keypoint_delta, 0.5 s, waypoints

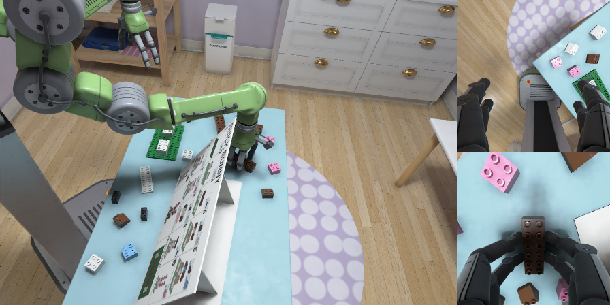R 92 759 636, 0 100 0, -53 0 -85, 28, tips 19 -22 146, 18 22 146, -18 22 147, -18 -22 146. L -266 590 946, 0 100 0, 71 0 -70, 126, tips 18 74 147, 18 -74 147, -18 -74 147, -18 74 147. Base. Camera 1498, 5 75 66, 100 -7 0

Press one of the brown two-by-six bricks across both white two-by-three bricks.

R493446515490500486507500519t500534482i500453471m500453470r500547470 L500500500 B500500500
